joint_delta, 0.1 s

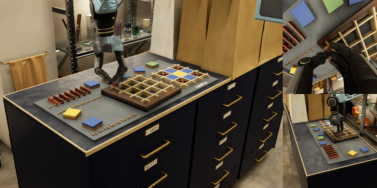R joints -53 94 -66 86 87 73 96, 723 162 84, -15 -2 -99, -61 -79 11, 0, tips 0 -12 175, 30 10 178, 0 10 178, -30 11 178. Torso joints 860. Base. Camera -117 997 574, 58 -70 -42, -76 -65 2

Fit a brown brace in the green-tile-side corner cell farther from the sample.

R513499509528504500504500t500519490i500490496m500490496r500489495 B500500500
